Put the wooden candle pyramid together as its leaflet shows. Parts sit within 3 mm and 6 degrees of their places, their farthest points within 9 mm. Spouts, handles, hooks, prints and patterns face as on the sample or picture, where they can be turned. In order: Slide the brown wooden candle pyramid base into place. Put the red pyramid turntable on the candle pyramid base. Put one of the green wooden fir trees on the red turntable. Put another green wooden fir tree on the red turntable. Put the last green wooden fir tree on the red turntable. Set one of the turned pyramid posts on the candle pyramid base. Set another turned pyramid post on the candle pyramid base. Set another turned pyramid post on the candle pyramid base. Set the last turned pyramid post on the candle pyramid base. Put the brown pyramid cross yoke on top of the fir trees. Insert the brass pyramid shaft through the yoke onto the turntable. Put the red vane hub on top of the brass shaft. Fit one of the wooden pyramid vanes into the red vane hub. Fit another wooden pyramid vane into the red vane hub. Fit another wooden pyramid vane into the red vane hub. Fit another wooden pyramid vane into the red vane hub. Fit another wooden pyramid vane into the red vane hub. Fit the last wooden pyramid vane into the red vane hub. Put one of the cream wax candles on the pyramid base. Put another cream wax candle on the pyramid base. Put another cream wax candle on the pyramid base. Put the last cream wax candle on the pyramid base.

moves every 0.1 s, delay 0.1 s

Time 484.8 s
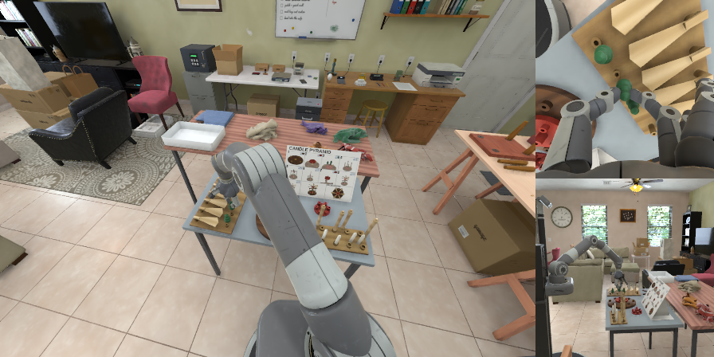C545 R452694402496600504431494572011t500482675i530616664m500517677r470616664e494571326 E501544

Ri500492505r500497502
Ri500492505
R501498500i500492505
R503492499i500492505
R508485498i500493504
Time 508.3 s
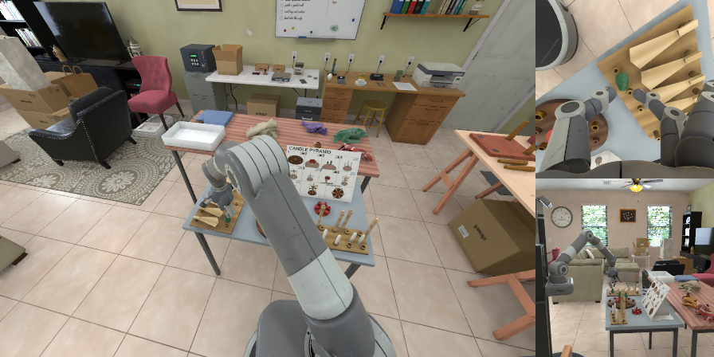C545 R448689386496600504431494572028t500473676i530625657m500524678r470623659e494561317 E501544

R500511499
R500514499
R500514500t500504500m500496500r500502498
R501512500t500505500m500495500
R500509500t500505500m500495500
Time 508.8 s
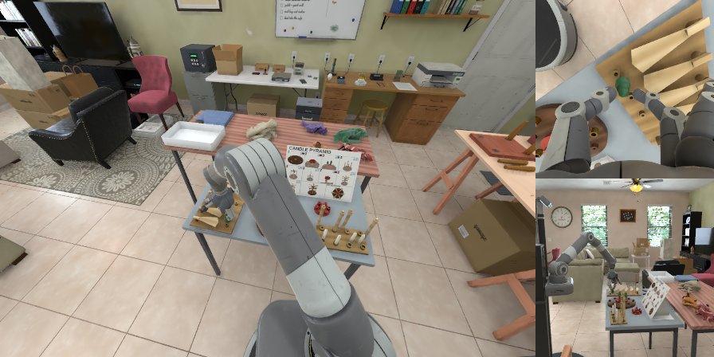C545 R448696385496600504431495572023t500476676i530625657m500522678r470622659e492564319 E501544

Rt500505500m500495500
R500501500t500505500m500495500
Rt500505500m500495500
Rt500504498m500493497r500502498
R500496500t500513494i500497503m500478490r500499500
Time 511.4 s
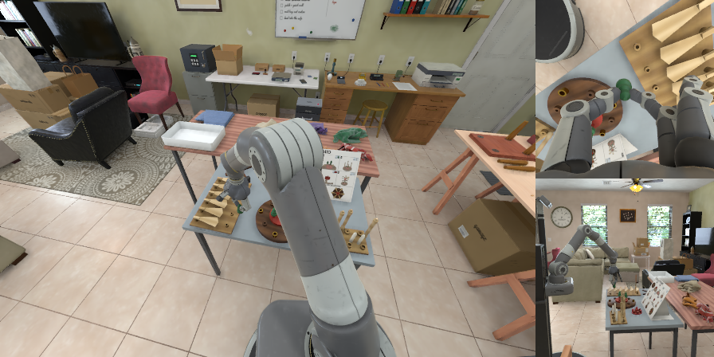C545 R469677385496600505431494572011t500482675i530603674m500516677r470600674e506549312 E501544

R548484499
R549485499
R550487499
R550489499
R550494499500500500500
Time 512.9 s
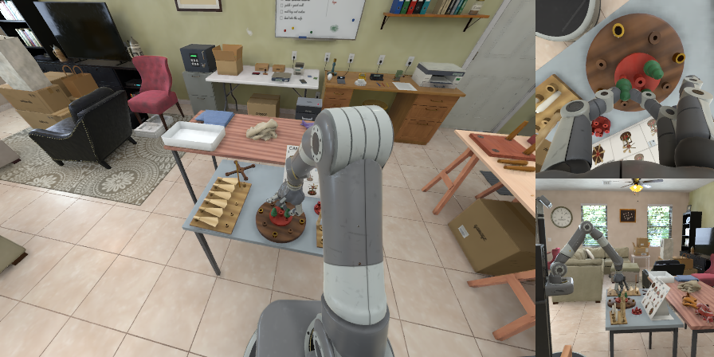C545 R524685384495600506430492571011t500482675i530603674m500516677r470600674e531543313 E501544

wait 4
R499502499
R499505498
R500507498500500501500
R502507498502500502500
R504506496505500505500
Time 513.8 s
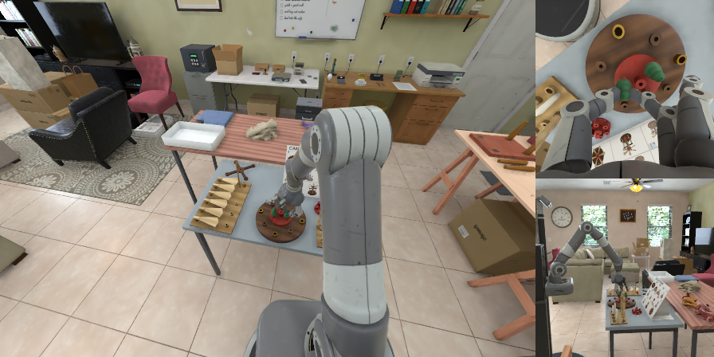C545 R524687383494600506430492571011t500482675i530603674m500516677r470600674e532544313 E501544

R504506495507500507500
R504508496505500505500
R501511498502500503500
R499514500501500501500
R499516500
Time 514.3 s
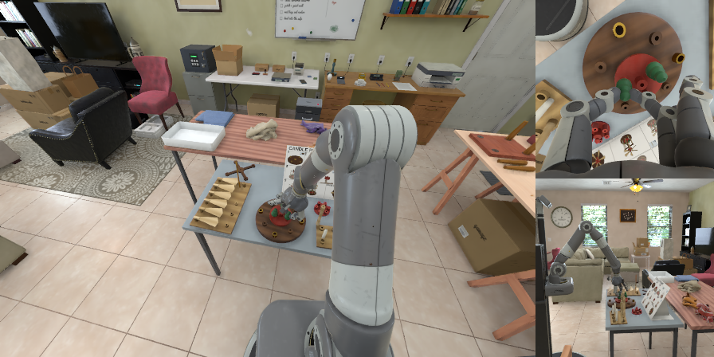C545 R525689382486598514432480570011t500482675i530603674m500516677r470600674e539543313 E501544

R498517500
R498517501
R498511501
R498505500
R499501500498499499500
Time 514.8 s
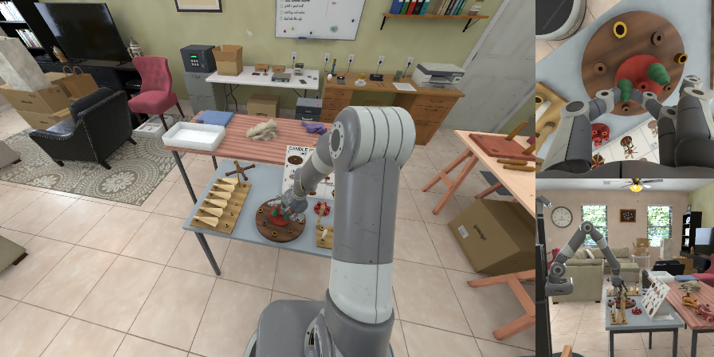C545 R525691382486598515431480570011t500483674i530603674m500517676r470600674e539543314 E501544

R499498500497500498500
R496497503494500495500
R494497505492501493500
R495498503494503494500
R497498500498505497500
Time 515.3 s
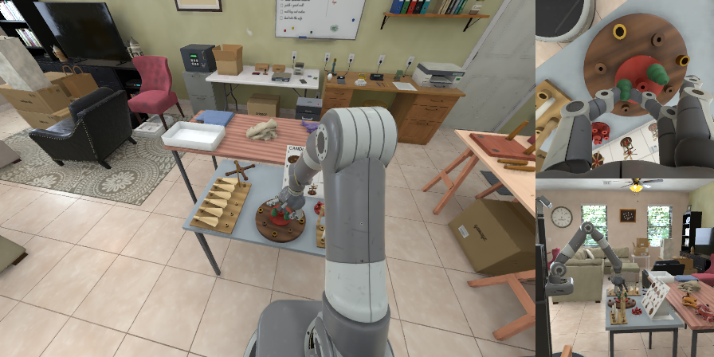C545 R523689383494600506431492572011t500482675i530603674m500516677r470600674e531545315 E501544

hold
hold
R501500500500501500500
hold
hold
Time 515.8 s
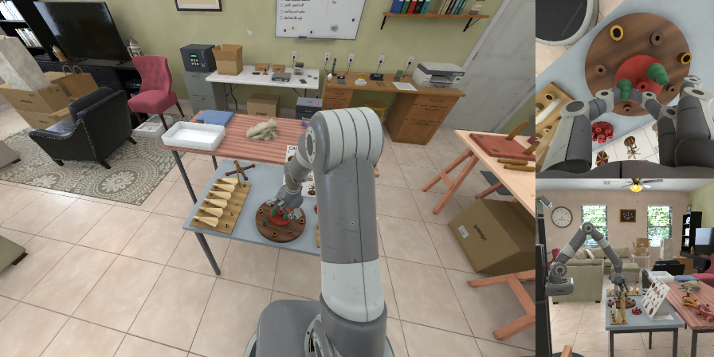C545 R523689383496600505434493575011t500482675i530603674m500517677r470600674e529545315 E501544

hold
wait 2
R500500500500496499500
R501500499500494499500
R503501496503496502500
R505503494507498506500
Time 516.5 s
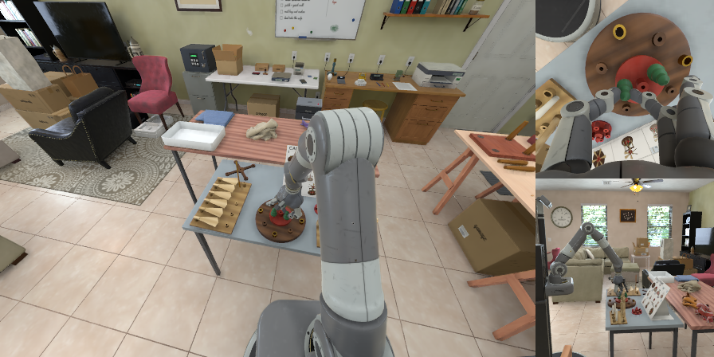C545 R524690382495600507430491571011t500482675i530603674m500517677r470600674e531545314 E501544

R505505495506500505500
R503507497503500503500
R500510499501500501500
R499513500
R499516500500500500500
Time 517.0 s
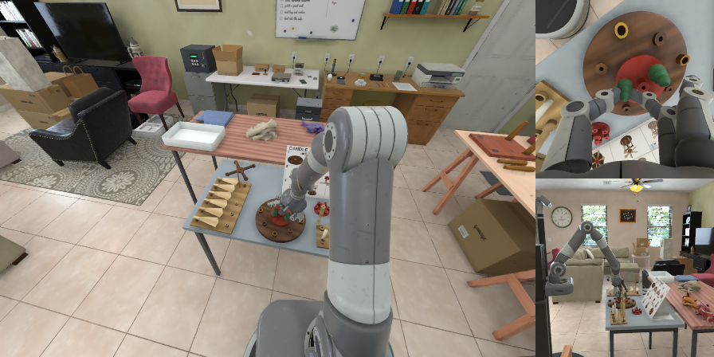C545 R524691382490598514431483570011t500482675i530603674m500516676r470600674e536544314 E501544

R498517500
R499513499
R499508498498500500500
R500504498
R500500498497500499500
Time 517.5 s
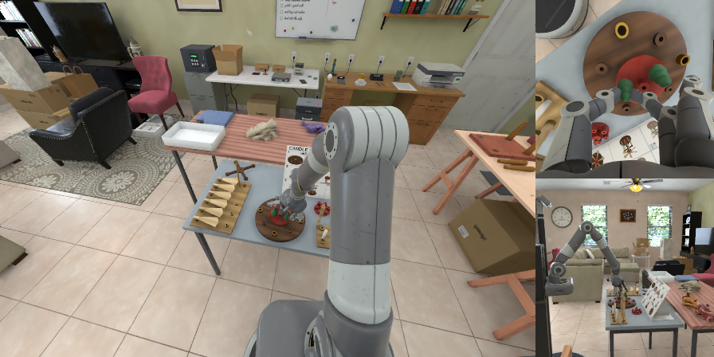C545 R524691382489598514430482570011t500483674i530603674m500517676r470600674e537543313 E501544

R498498500495500497500
R497497503494501495500
R497497504494500494500
R497498503495500495500
R498499502497500497500
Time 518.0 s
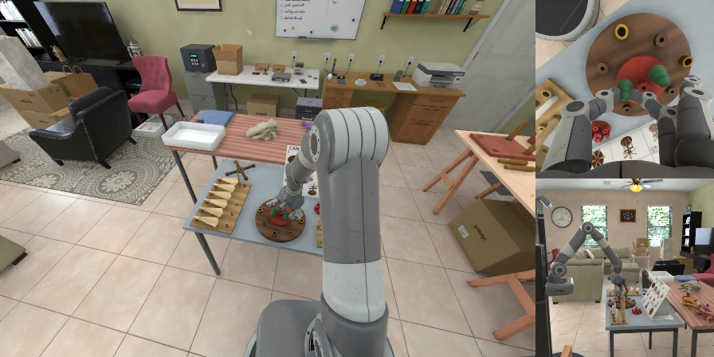C545 R523689383496600505430494571011t500482675i530603674m500516676r470600674e530545315 E501544

hold
hold
hold
hold
hold
Rt500512495i500503498m500481493
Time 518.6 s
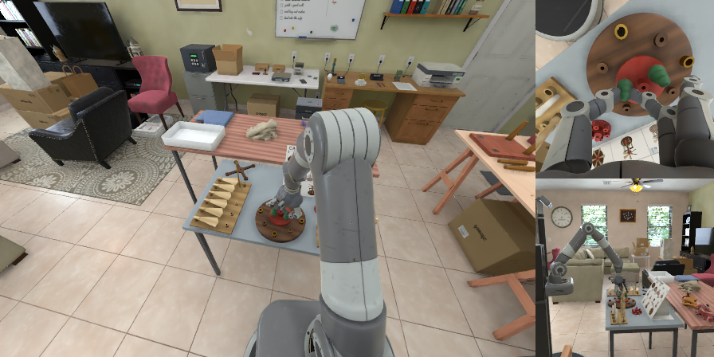C545 R523690383497600504430495571011t500482675i530603674m500516676r470600674e529546315 E501544

Rt500500501i500501500m500499500
Rt500498500m500501500
Rt500498500m500502500
hold
Rt500498499r500502499
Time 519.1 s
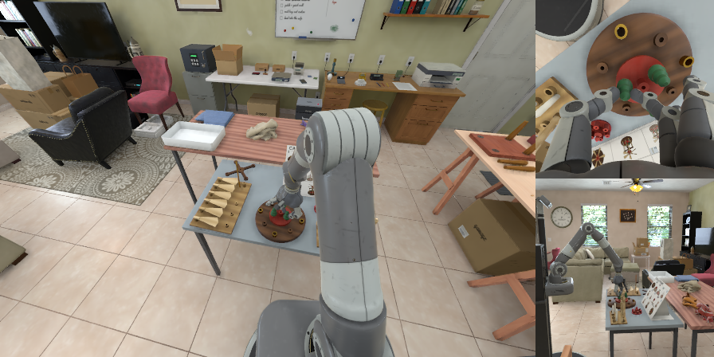C545 R523689383498600504430495571017t500479676i530603673m500519677r470600674e529546315 E501544

R500496500i500501499r500503498
R500490500
R500483500t500497500i500501500m500503499
R501480499i500499501
R508475499t500497500i500505497m500503500r500506496
R519471499t500497500i500513491m500502501r500514491e506488482
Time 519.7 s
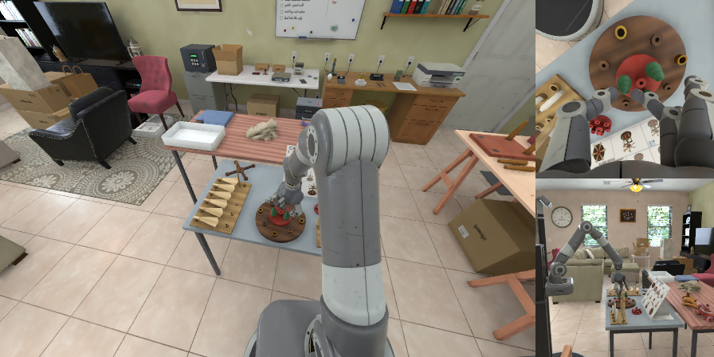C545 R524682382498600504430495571022t500476675i530604673m500522676r470603672e530541309 E501544

R531469498500501500500t500498501i500515489m500502502r500516489
R538471498i500513490r500514490
R543475498499501501500t500499501i500509492r500509493
R546477498i500509492m500501500
R545481497i500505496r500503497
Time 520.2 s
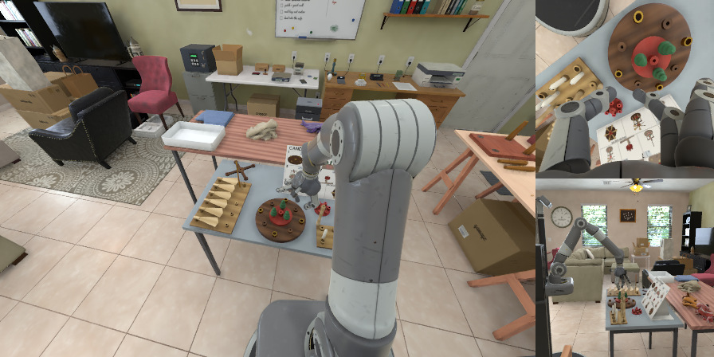C545 R540667382497600504430495572027t500474676i530618663m500524678r470622660e536536302 E501544

R542485497i500505496
R535494498i500505496r500503497
R526504499500501500500i500503497r500504496
R515511499
R506514499
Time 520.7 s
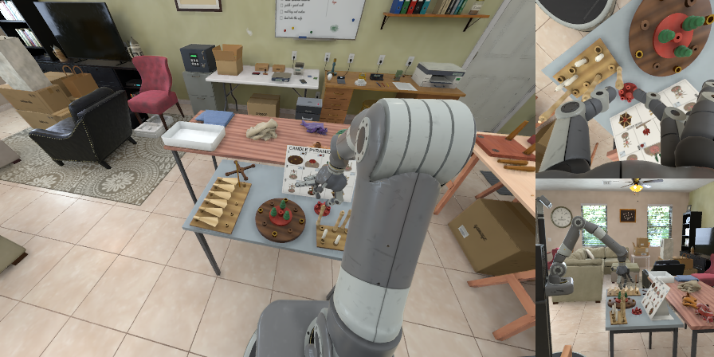C545 R562662380496600504431494572028t500473676i530624657m500525678r470622660e543536300 E501544

R501512500
hold
hold
hold
hold
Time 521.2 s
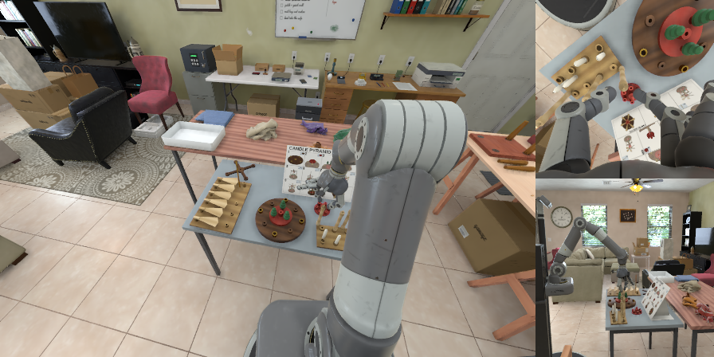C545 R563666380496600504431495572028t500473676i530625657m500525678r470622660e544537302 E501544

hold
R500506500
R500511500
R500514500
R500514500t500505500m500496500r500503497
R500513500m500495500
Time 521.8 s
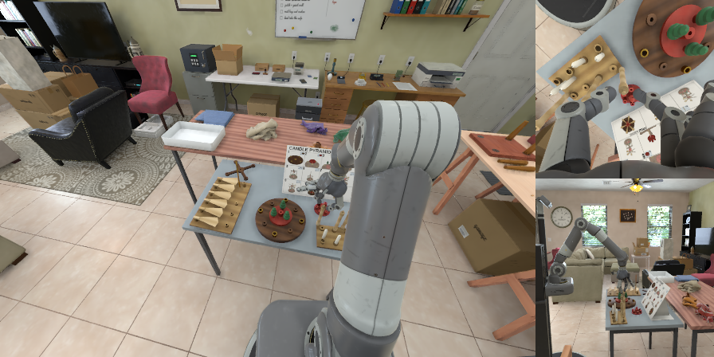C545 R563670380496600504431495572028t500473676i530625657m500525678r470622660e544538304 E501544

R499511500t500505500m500495500
R499506500t500505500m500495500
R500501500500500500500t500505500m500495500
Rt500502500m500499500
R500499500t500509496i500497503m500486494r500502498
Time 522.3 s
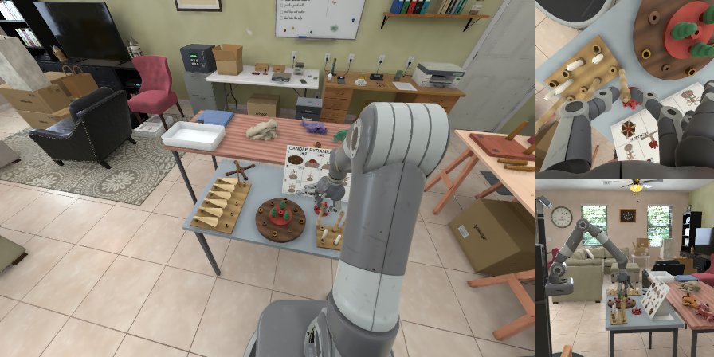C545 R562674380496600504431495572016t500480676i530625657m500519679r470621660e544539307 E501544

R500496500t500517492i500493506m500472487r500499501
R500492500t500524488m500463480r500495504
R500490500i500492506r500493506
R500492500t500523489i500492506m500463480r500492506
R500496500i500492506r500493505
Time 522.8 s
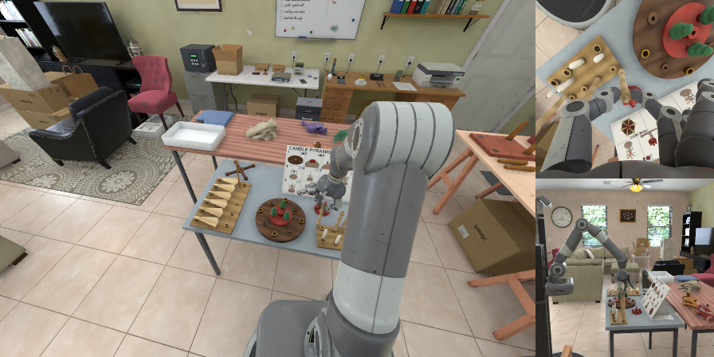C545 R562671380496600504431495572012t500482675i530617663m500517677r470615665e544538305 E501544

Ri500492505r500495503
Ri500492505
Ri500492505r500501499
R500498500i500492505
R498493501i500492504
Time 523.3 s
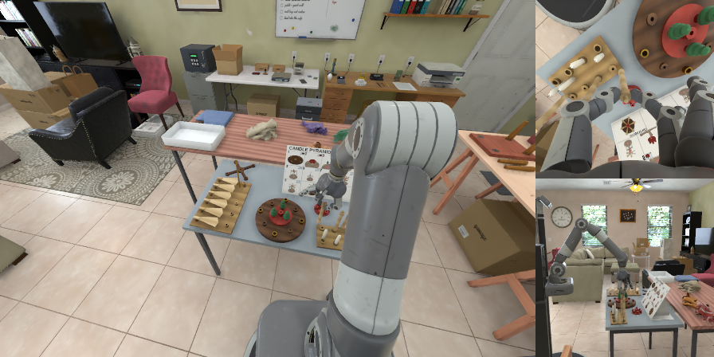C545 R562671380496600504431495572012t500482675i530605671m500517677r470603673e544538305 E501544

R494487504
R485483512i500496502
R475482521500501501500i500496502
R468485526501501501500
R466489527501501501500
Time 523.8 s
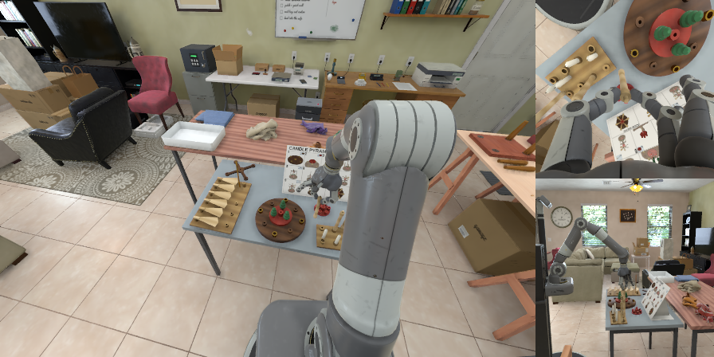C545 R556664386496600504432494573012t500482675i530597675m500517677r470603673e542538304 E501544

R467495526501501501500
R470500525501501501500
R477507519
R485512511
R493514505
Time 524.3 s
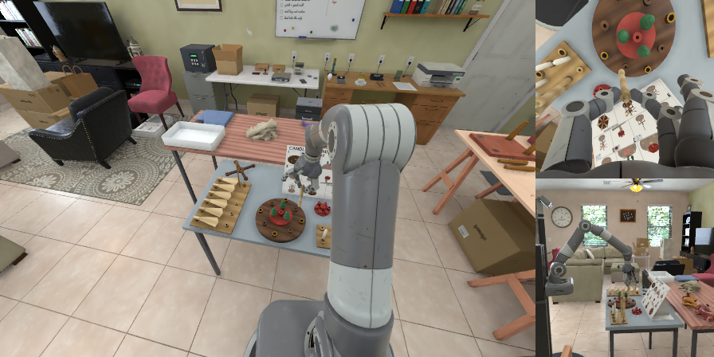C545 R539663400495600505433493574012t500482675i530595676m500517677r470603673e536543312 E501544

R498512502
R500507500
hold
hold
hold
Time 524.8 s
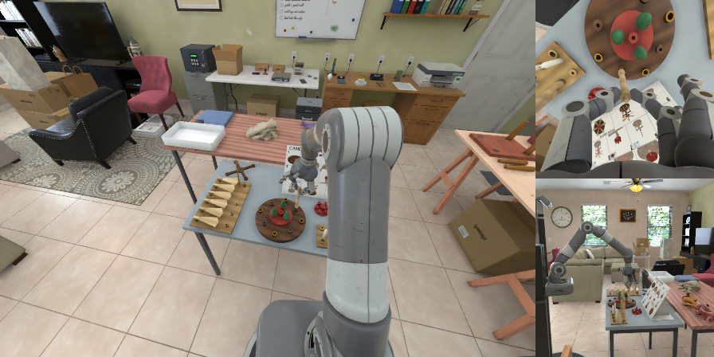C545 R537667401495600506433492574012t500482675i530595676m500517677r470603673e536544314 E501544

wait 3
R500502500501501500500
R499504500
R498505500e496502503
R499507500e496503504
R500508500
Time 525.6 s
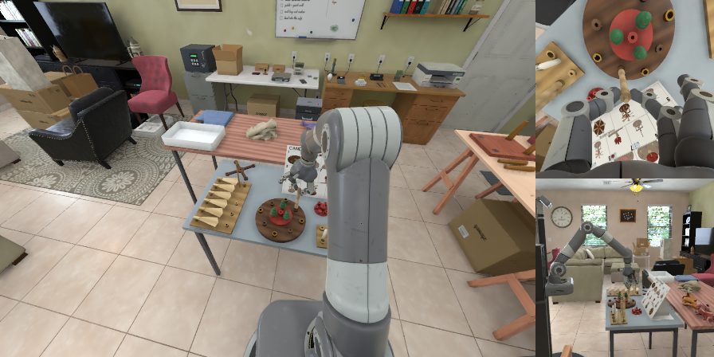C545 R537669401494600507434491574012t500482675i530595676m500517677r470603673e535545315 E501544

R501508499
R500510499
R500512499
R500511499
hold
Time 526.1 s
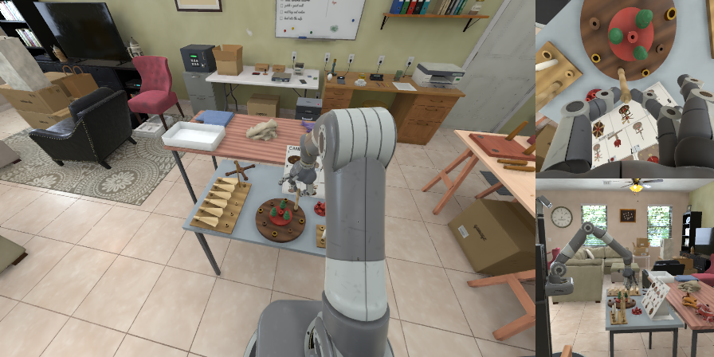C545 R537671401495600507434491574012t500483674i530595676m500518677r470603673e535545316 E501544

hold
R500511499500500500500
R500514499501500500500
R500513498
hold
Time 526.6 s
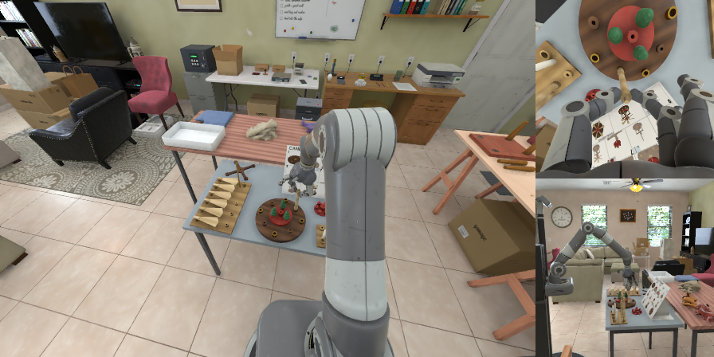C545 R537672401495599509434490574012t500483674i530595676m500518677r470603673e535545316 E501544

hold
R500508499t500517493m500471487r500504498
R500506499t500506498m500489497r500501499
R500504499t500499500m500500501r500501500
R500502499m500499500r500499501
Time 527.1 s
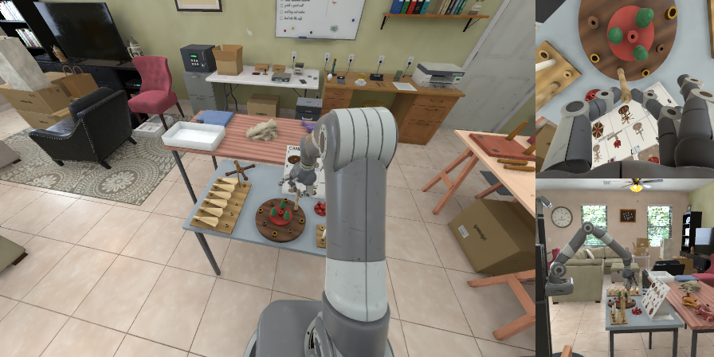C545 R537672401494599509434490574014t500482674i530595676m500519678r470604673e535545315 E501544

R501501500t500499500m500501500r500496503
R501500500t500499500m500500499
R500494500t500499500i500504498r500502499
R500486500r500505497
R500481500m500499499
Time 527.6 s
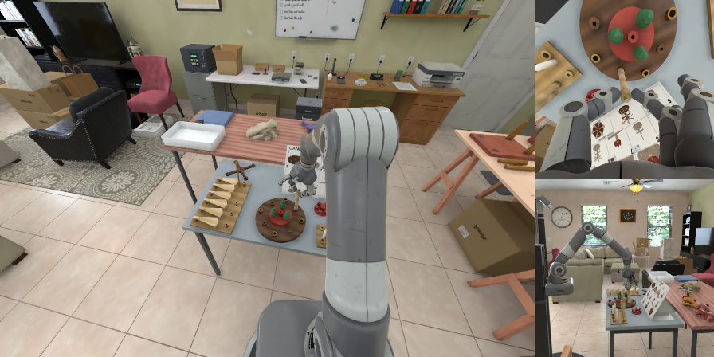C545 R537669400495600508434490574018t500480675i530597675m500521678r470602674e535544314 E501544

R501479499t500497500m500502500
R506477496499501500500t500495500i500511494m500503500r500509494
R513476492499502500500t500495501i500516490m500504501
R525480485499504500500t500496501i500518489r500513490
R537486478499505500500t500497501i500515489r500507494
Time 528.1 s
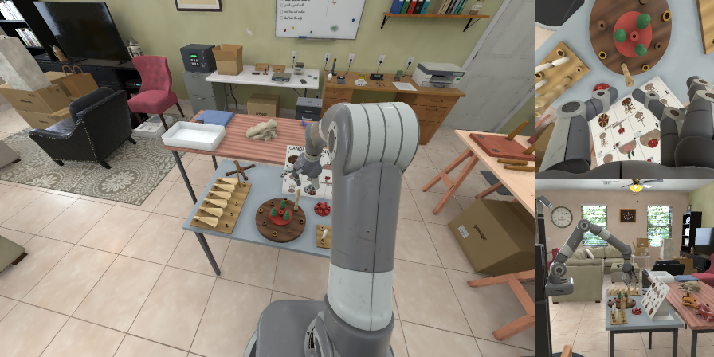C545 R543657397495600508436491576025t500476675i530613666m500524678r470613667e537539306 E501544

R542492474499506499500i500511492r500505496
R544496473498507499500i500506495r500505496
R543500473498506500500
R543502473498506500500i500504496
R543505473498506499500r500505496
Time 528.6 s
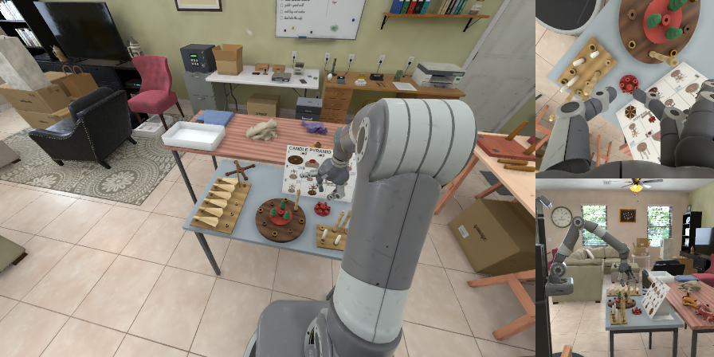C545 R567655382496600506446493584027t500474676i530623658m500524678r470618663e543534297 E501544

R540509475499506499500r500505496
R532516481499505499500r500505496
R521521487499503500500r500505496
R510520493499502500500
R503515498
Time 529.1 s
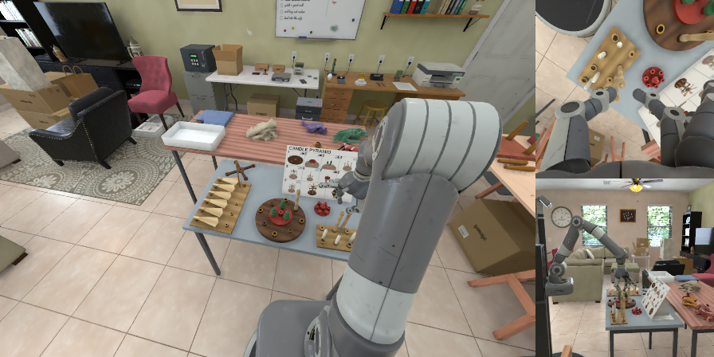C545 R582664372497600505452494588027t500474676i530624657m500524678r470623658e548535298 E501544

R500508500r500502498
R500503500
hold
hold
hold
R500505500
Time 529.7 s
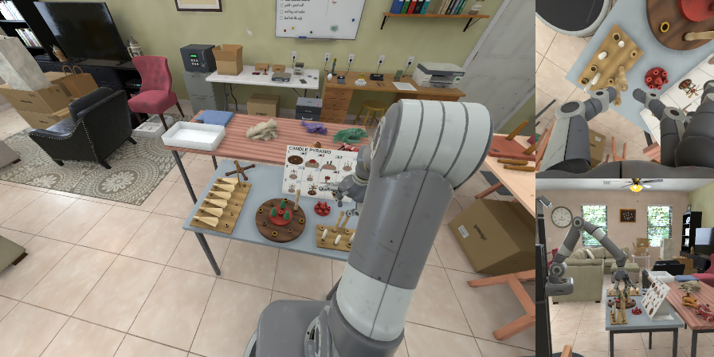C545 R582666372497600505452494588027t500474676i530624657m500524678r470623659e548536300 E501544

R500511500
R499514500
R499515500t500503500m500496500r500502498
R500513500t500504500m500495500
R500510500t500504500m500495500
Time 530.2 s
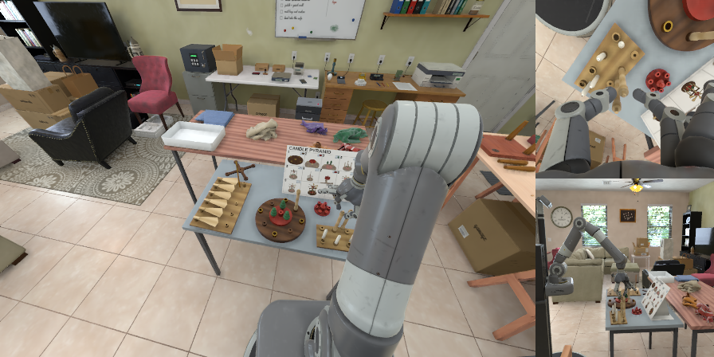C545 R582673372497600505452495588025t500475676i530624657m500523678r470623659e550538304 E501544

Rt500504500m500495500
R500501500t500504500m500495500
Rt500504500m500495500
Rt500504499i500499501m500492497r500502498
R500496500t500513495i500495505m500478490r500499501
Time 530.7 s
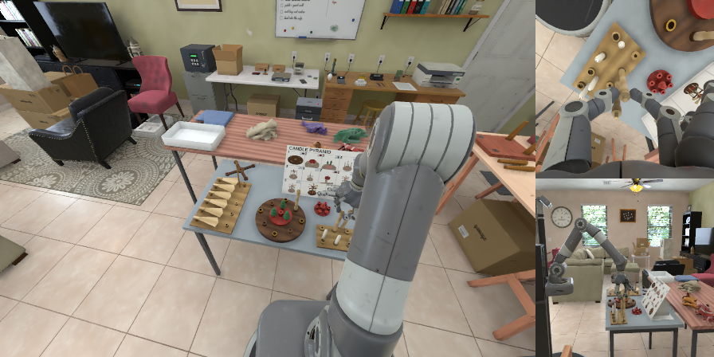C545 R582674372497600505452494588016t500479676i530624657m500518679r470622659e550539304 E501544

R500492500t500522490i500493506m500466481r500495504
R500490500t500524489i500493506m500464480r500492506
R500492500t500525489i500492506m500463480r500491507
R500495500i500492506m500464480r500492506
Rt500524489i500492506r500492505
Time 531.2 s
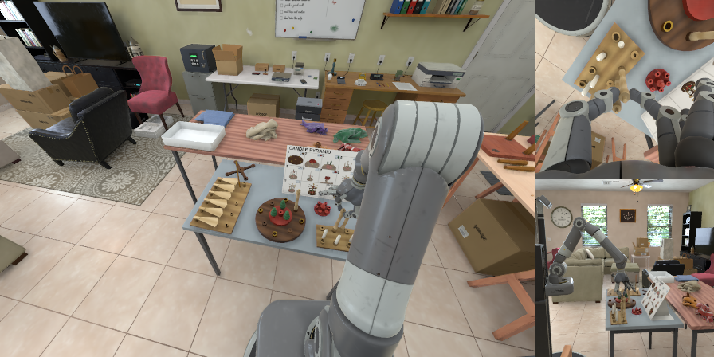C545 R582670372497600505452494588012t500481675i530614666m500516677r470612667e549537302 E501544

Ri500492505r500495503
Ri500492505r500496503
R499499500r500494503
R496492500i500494504r500495503
R489484499i500495503r500501499
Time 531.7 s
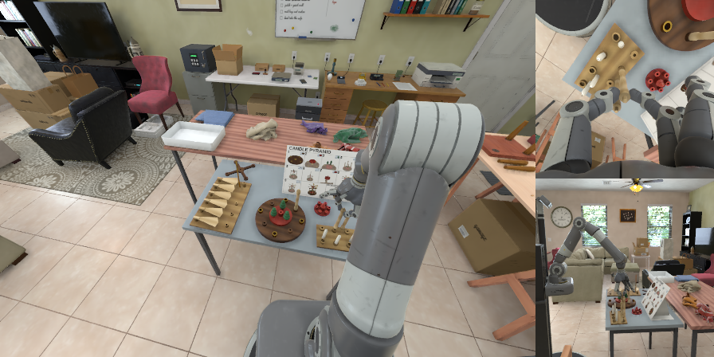C545 R581669372497600505452494588012t500481675i530604672m500516677r470601675e549537301 E501544

R473480498
R458480498i500499500
R450484498500501500500
R448489497i500499500
R447492497500501500500i500497501
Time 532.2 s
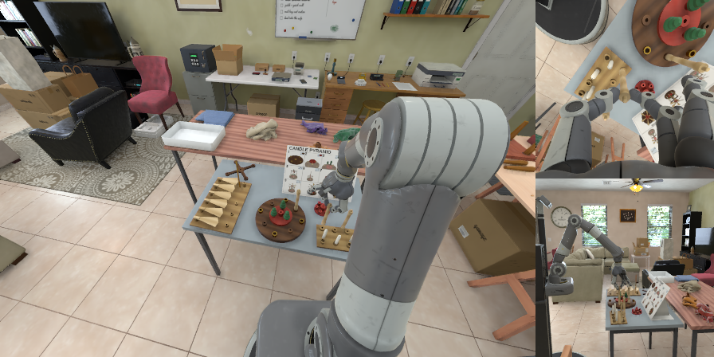C545 R559660371498600505453494588012t500481675i530600674m500516677r470603673e541531291 E501544

R446495497
R446499498i500496501
R449504498
R457510498500501501500e486502504
R469516498
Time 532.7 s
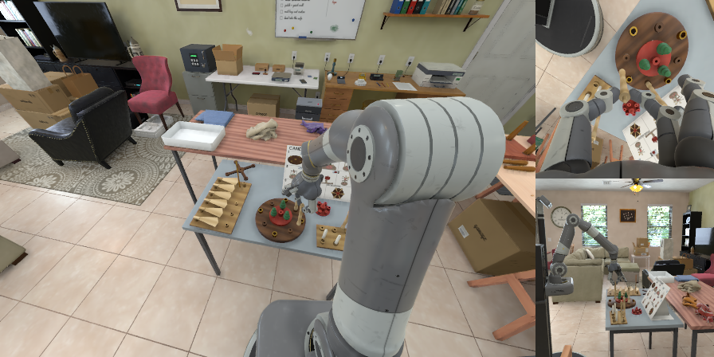C545 R531661370498600505455494589012t500481675i530595676m500516677r470603673e533531288 E501544

R484518499
R495516500
R500509500
R500503500500500500500
hold
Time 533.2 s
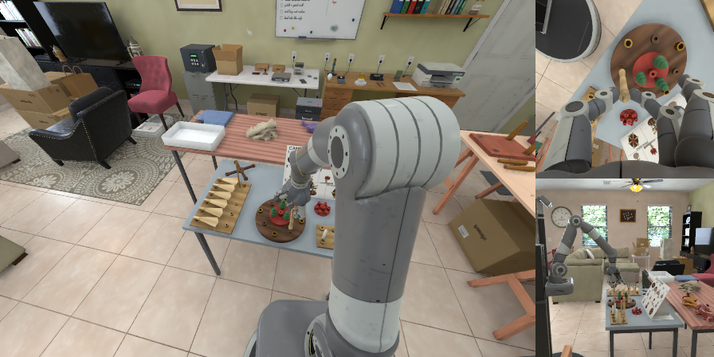C545 R526667370498600505455494589012t500481675i530595676m500516677r470603673e531532293 E501544

hold
R501499500
hold
hold
hold
R500504500
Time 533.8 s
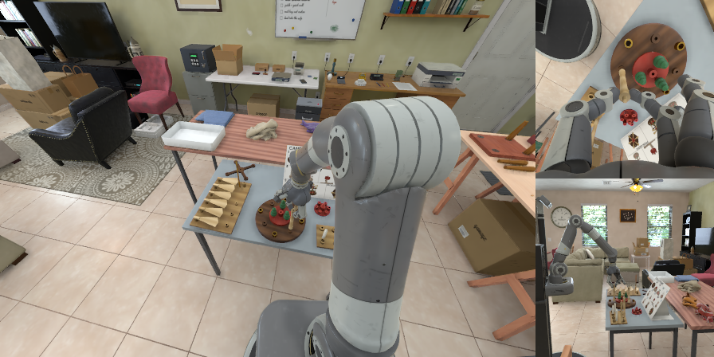C545 R527667370498600505455494589012t500481675i530595676m500516677r470603673e531532292 E501544

R501508500
R501510500
R500511500
R500512499
R500513499
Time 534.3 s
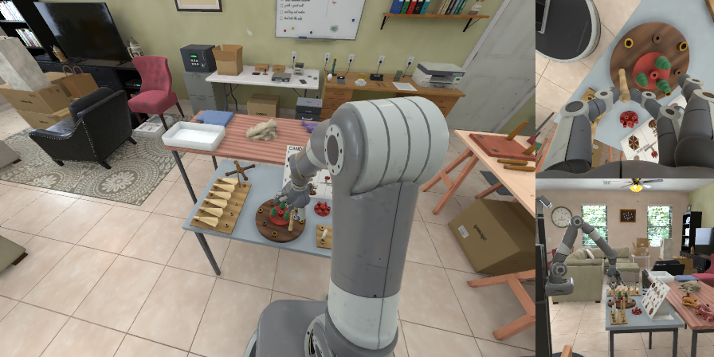C545 R527671370498600506455494589012t500481675i530595676m500516677r470603673e531534296 E501544

R501512499
R501509499
hold
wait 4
R500510499500500500500
R500512498501500500500
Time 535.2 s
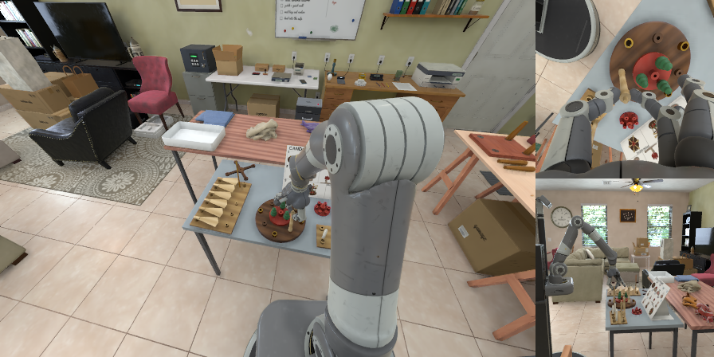C545 R527672370497600506455493589012t500482674i530595676m500517677r470603673e531534296 E501544

R501512498
hold
hold
R500509499t500517493m500471487r500504498
R500506499t500506498m500489497r500501499
